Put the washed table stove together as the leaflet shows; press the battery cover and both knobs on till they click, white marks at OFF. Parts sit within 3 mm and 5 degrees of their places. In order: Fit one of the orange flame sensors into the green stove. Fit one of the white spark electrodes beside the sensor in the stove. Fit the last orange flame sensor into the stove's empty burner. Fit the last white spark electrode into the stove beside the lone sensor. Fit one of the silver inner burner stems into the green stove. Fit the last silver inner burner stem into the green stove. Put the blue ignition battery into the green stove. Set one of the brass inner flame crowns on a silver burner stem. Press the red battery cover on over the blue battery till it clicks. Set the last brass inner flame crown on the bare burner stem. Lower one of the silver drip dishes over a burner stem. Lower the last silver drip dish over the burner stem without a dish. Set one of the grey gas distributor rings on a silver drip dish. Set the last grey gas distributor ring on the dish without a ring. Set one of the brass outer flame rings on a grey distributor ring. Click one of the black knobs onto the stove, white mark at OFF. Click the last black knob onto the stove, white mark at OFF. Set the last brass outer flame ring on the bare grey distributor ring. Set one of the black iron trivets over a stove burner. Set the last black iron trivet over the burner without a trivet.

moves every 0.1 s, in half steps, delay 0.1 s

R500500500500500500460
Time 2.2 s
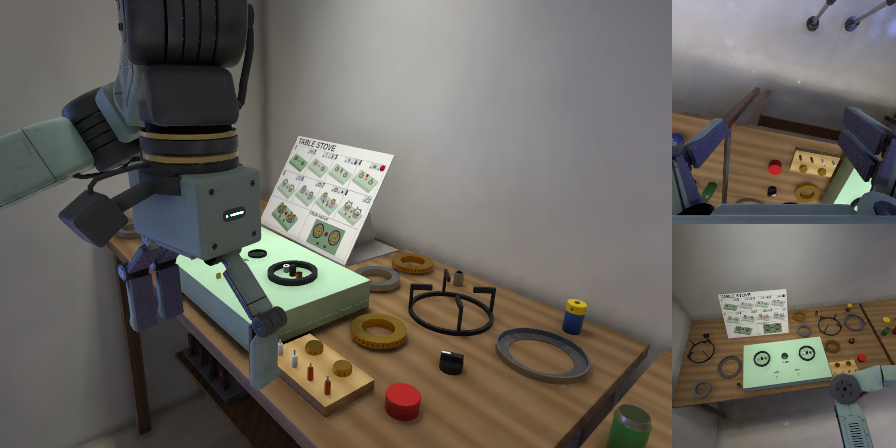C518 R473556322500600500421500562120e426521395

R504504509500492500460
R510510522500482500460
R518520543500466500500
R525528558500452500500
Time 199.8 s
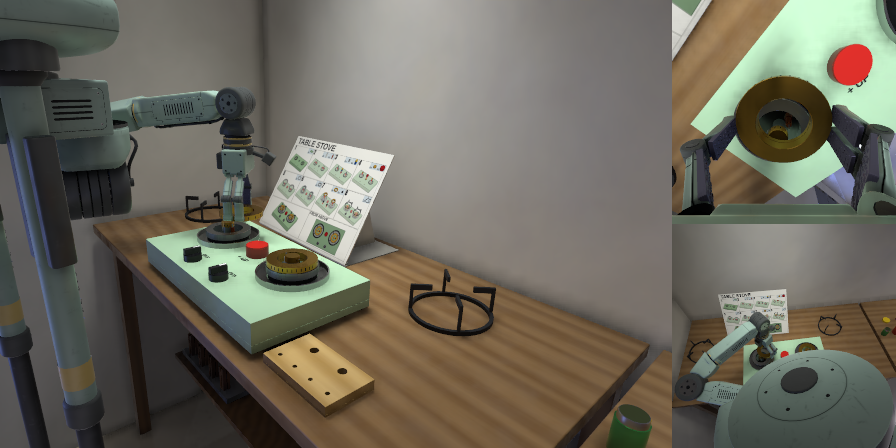C518 R441580500500600500490500400101e352532511

R454504515
R477506508
R491506504
R498502500
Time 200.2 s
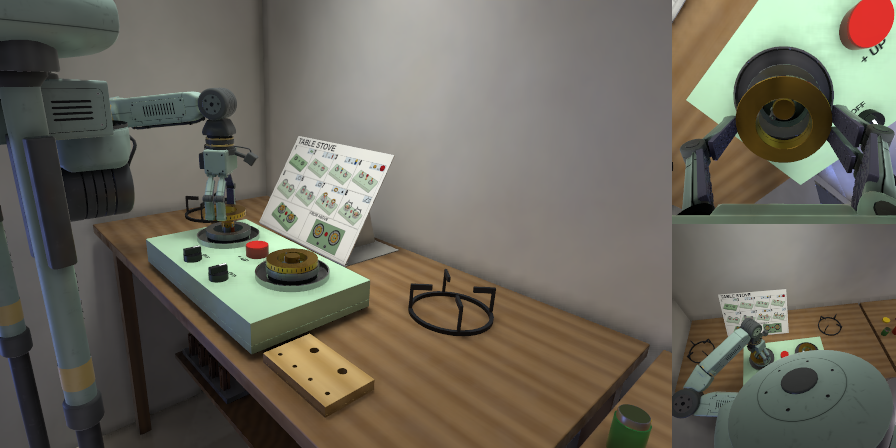C518 R434581502500600500490500400101e345534507

hold
hold
R506504499
R512512498
R512518498
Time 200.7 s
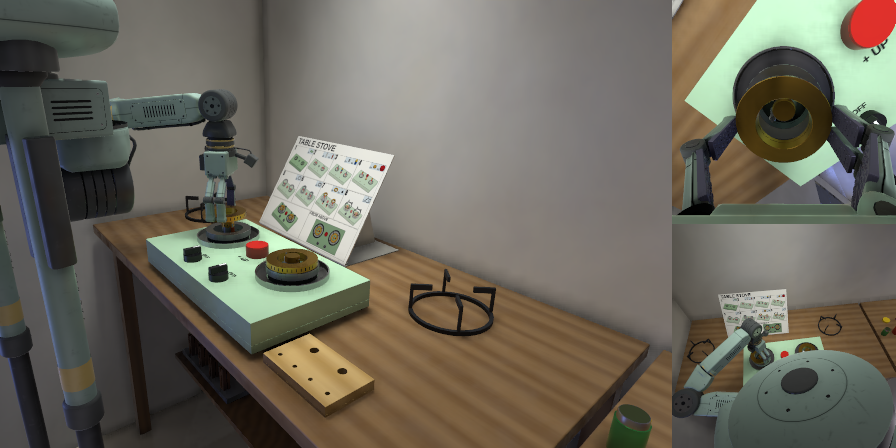C518 R435583502500600500490500400101e346534508

R508518499
R504516499
R500514500
R500512502
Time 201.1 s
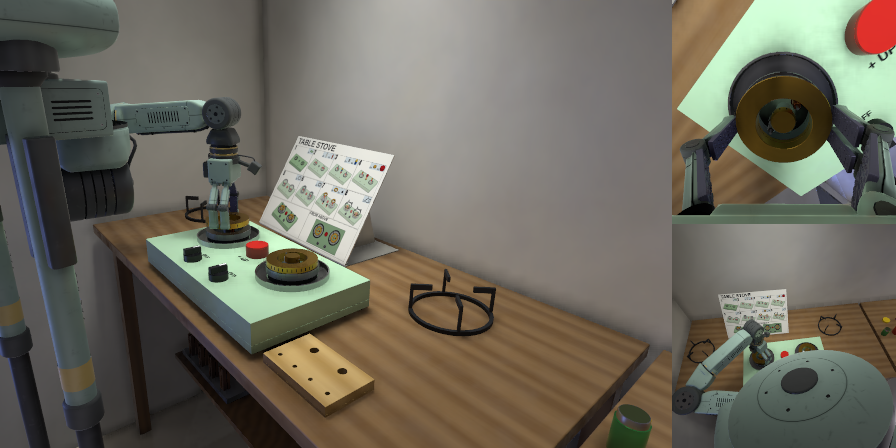C518 R436586501500600500490500400101e347536509

R500510500
R500508500
R500506500
hold
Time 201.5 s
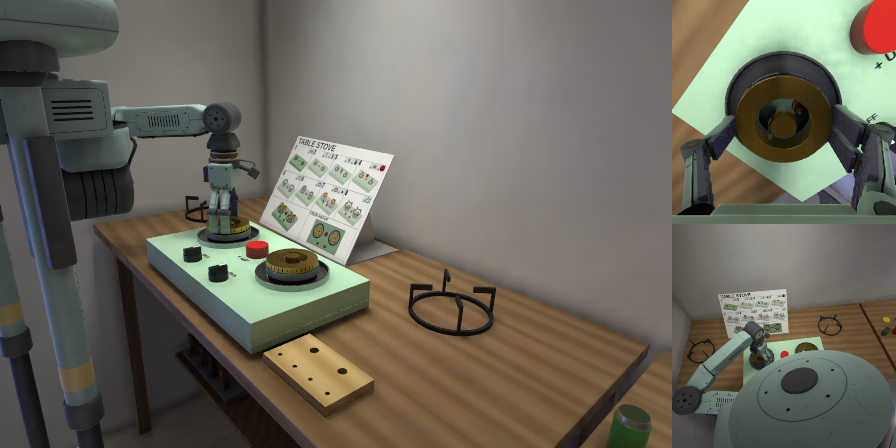C518 R436589502500600500490500400101e347537509

R500500500
R500500500
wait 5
R498500500
hold
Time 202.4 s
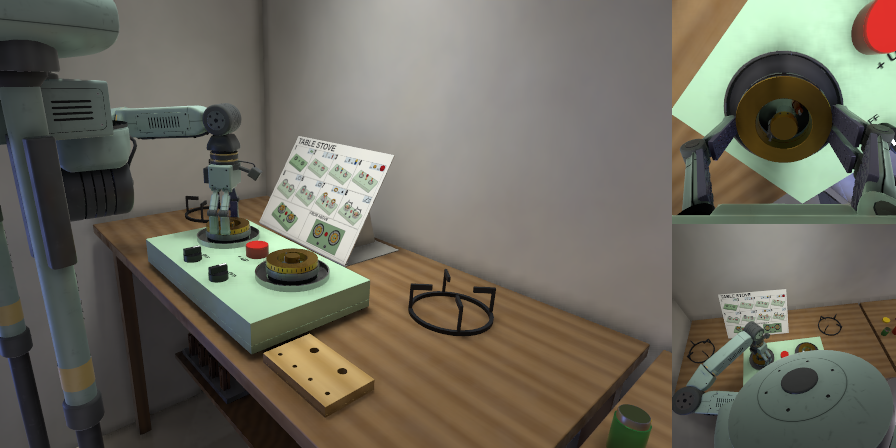C518 R436589502500600500490500400101e347537509

hold
hold
R500502500500500500512
hold
hold
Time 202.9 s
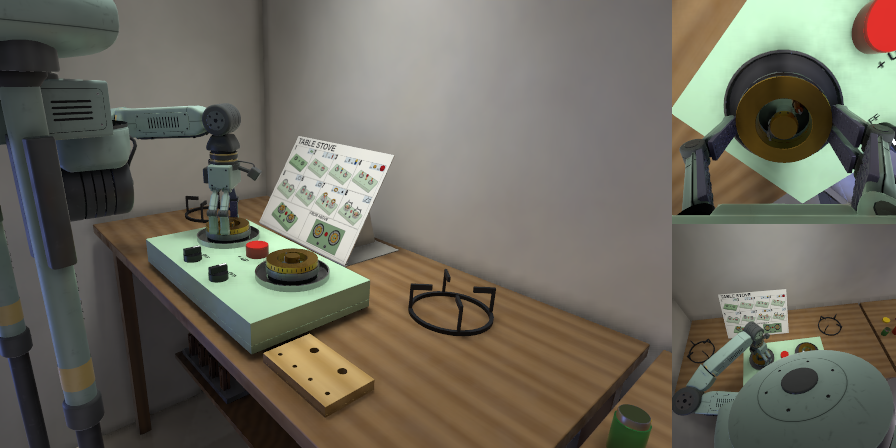C518 R436589502500600500490500400103e347537509

hold
hold
hold
R500492500
R500480500
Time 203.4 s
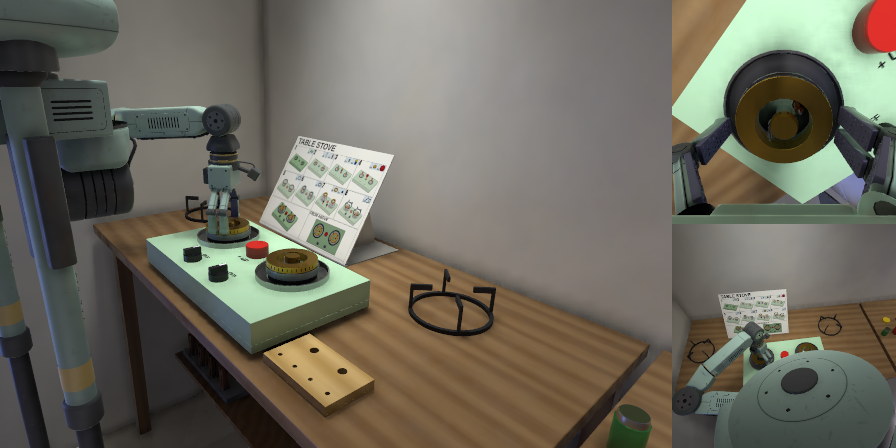C518 R436589502500600500490500400113e347537509

R500470500
R500466500
R500470500
hold
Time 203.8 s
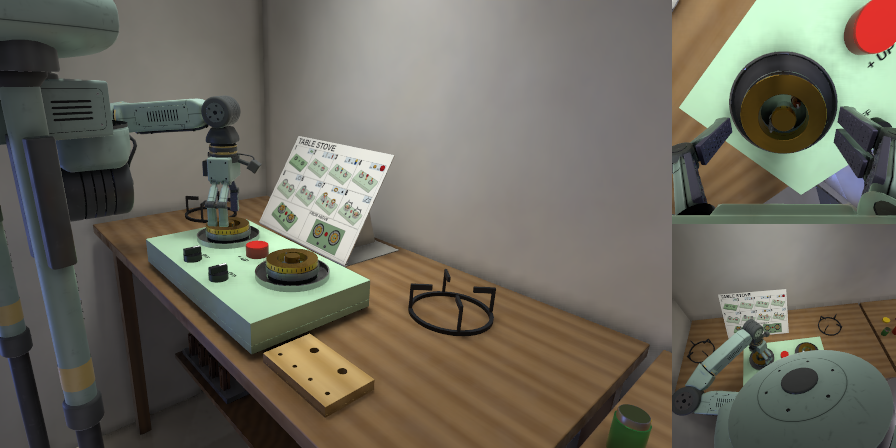C518 R436584502500600500490500400113e347535508

R500496500
hold
hold
R494490511500500500460
R488482525500500500460
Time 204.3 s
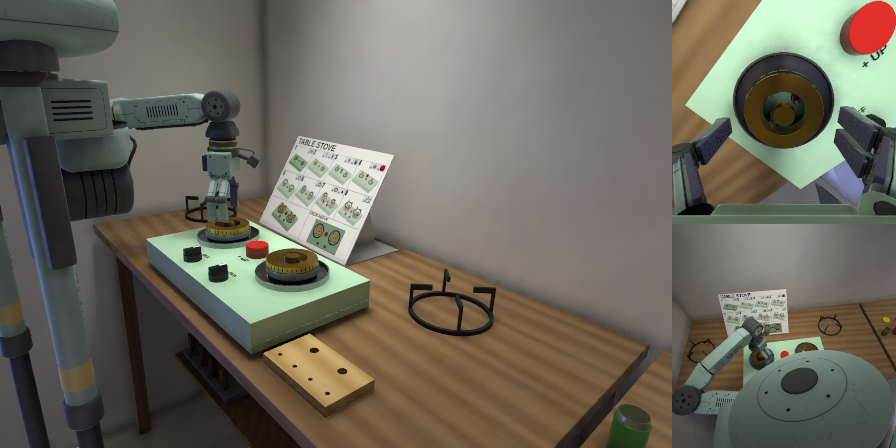C518 R436582502500600500490500400113e347534508

R478482545500500500460e477494484
R467488563500500500460e468478471
R457496585500500500460e466484470
R451502597502500500460
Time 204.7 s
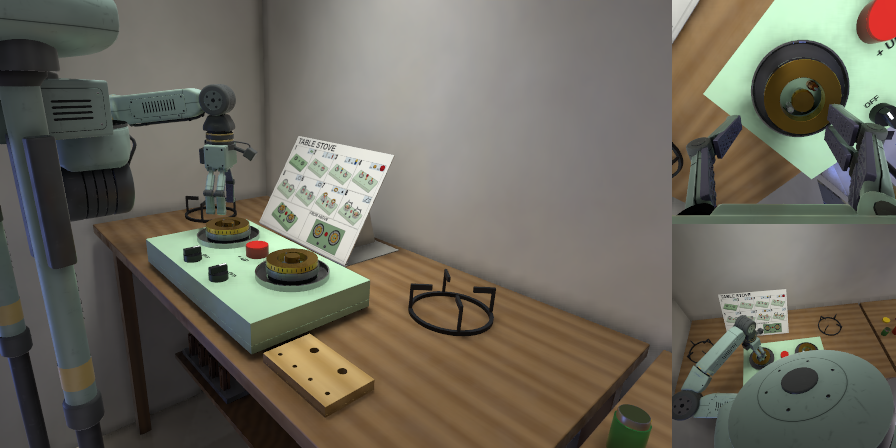C518 R431579512500600500490500400086e341531503

R450508601502500500460
R450510601500500500460
R450510603500500502460
R448510603502500502467
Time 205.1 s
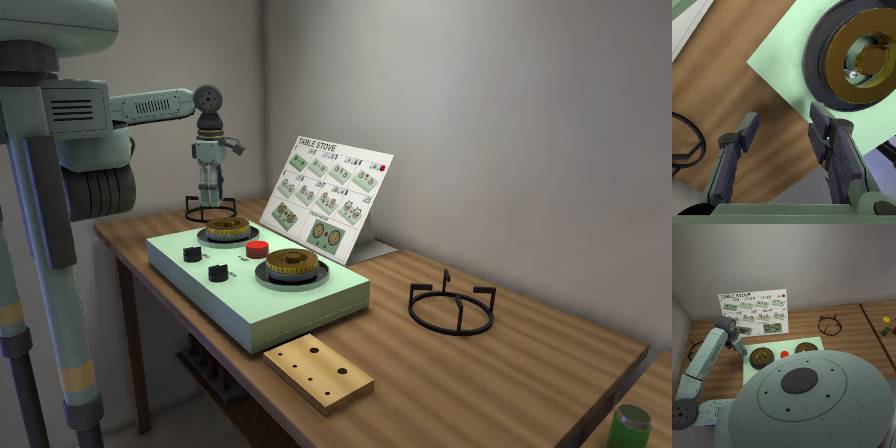C518 R420580533501600499490499401050e337535501

R448512603
R450512601
R450512603
R450510603
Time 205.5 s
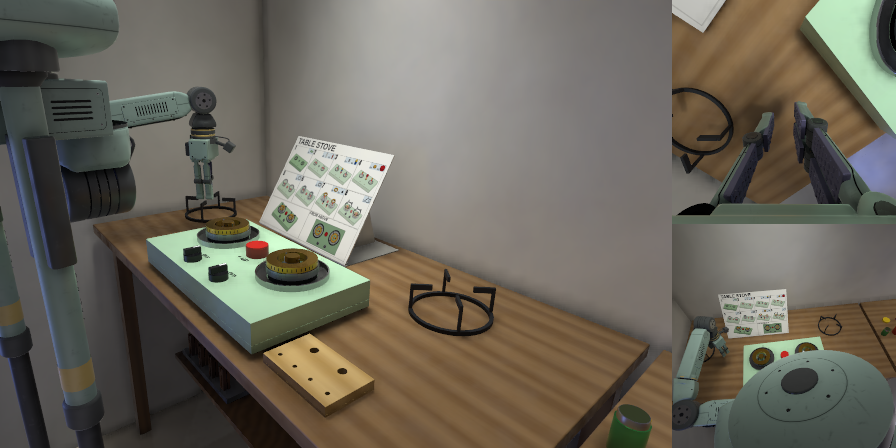C518 R410582555500600499490499401021e338537502

R450510603
R450512603
R450512603
R452512601
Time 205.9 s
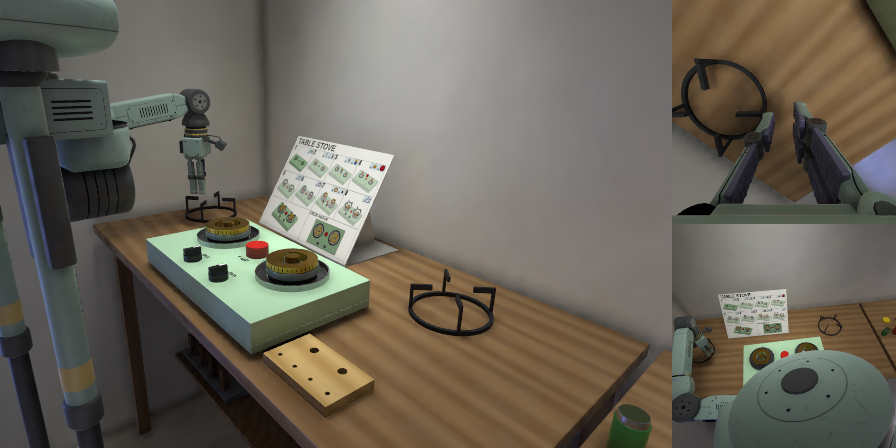C518 R399585576500600499490499401021e344538507

R453514596
R456516592
R465518574502498502500
R476518555
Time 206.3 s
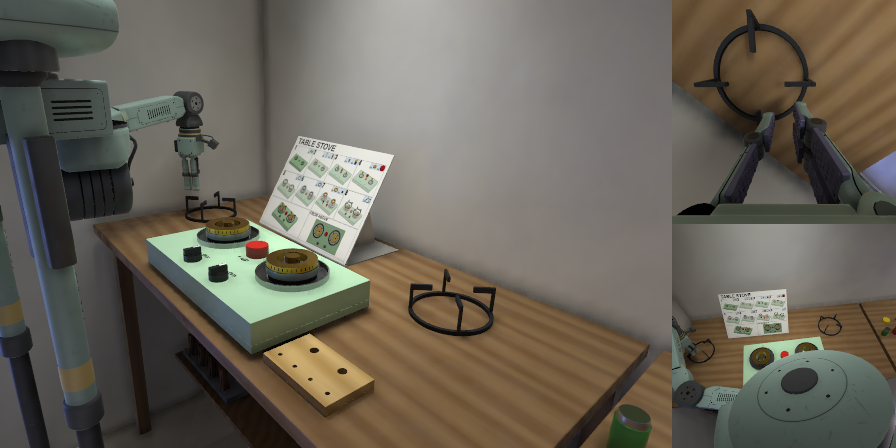C518 R389587595501600499490499400021e355539514

R488516533
R495512517
hold
hold
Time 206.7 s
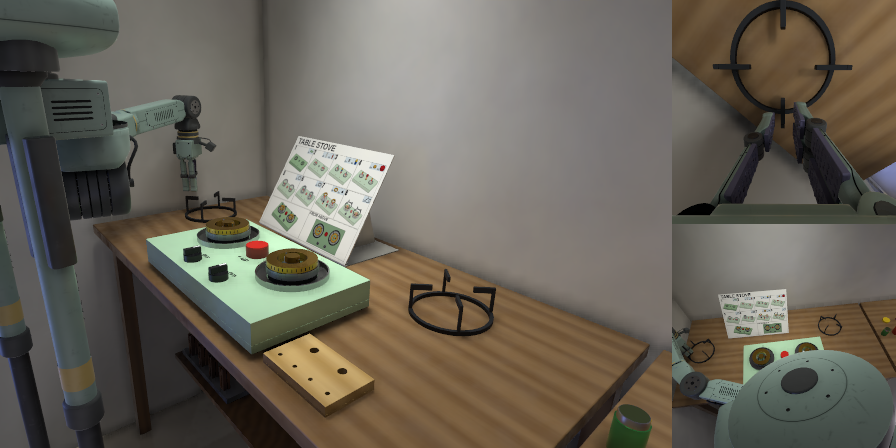C518 R386590602500600499491499400021e360541516

hold
hold
R502514500
R502528500
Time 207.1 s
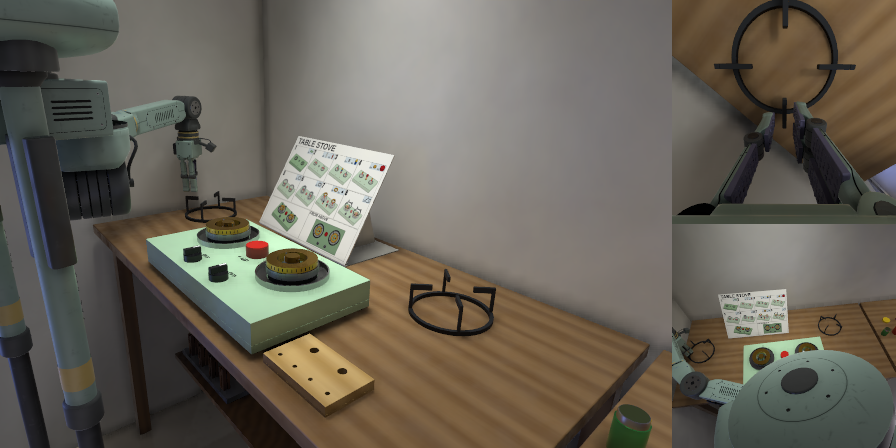C518 R386590602500600500491500400021e359541516

R500532498
R500522500
R500522500
R500522500
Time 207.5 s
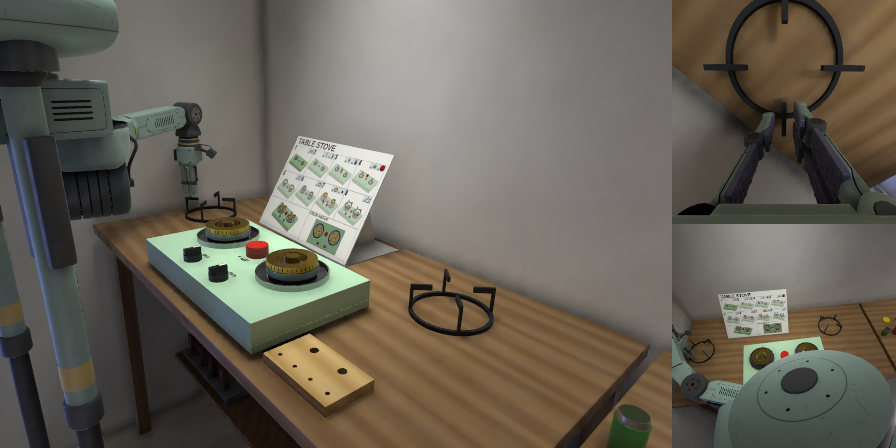C518 R386596602500600500491500400021e358544516

R500518500
R500510500
hold
R500502500
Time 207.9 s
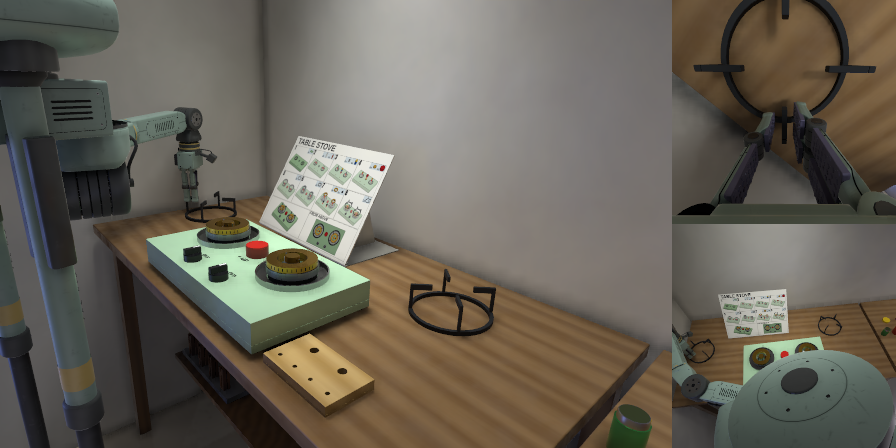C518 R386599602500600500491500400021e358545516

hold
hold
R500500500500500500478
hold
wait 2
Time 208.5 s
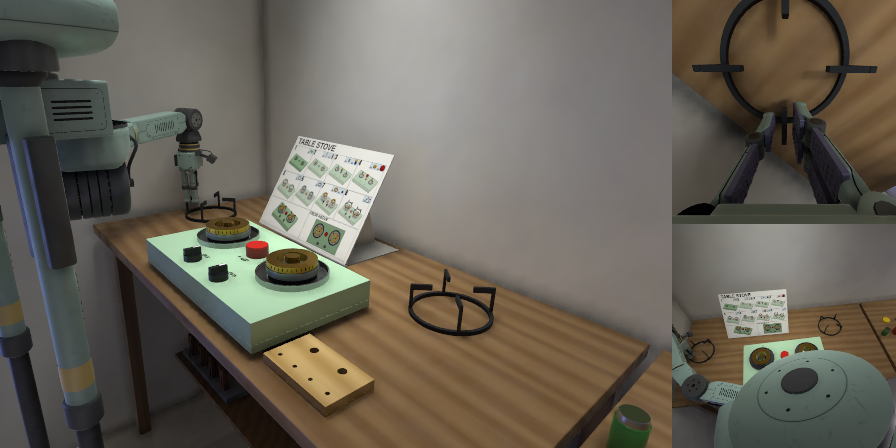C518 R386599602500600500491500400018e358545516

hold
hold
hold
hold
